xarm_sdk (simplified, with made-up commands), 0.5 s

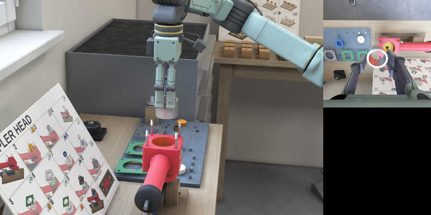R 722 108 246, -1 0 -100, 26 97 0, 51. Base. Camera 869 1217 628, -11 -93 -34, -99 11 3
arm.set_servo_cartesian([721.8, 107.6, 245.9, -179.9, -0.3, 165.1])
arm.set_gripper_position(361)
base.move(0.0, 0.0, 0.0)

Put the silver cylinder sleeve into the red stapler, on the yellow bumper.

arm.set_servo_cartesian([732.7, 151.1, 218.8, -180.1, 0.0, 165.1])
arm.set_gripper_position(293)
base.move(0.0, -0.2, 0.0)
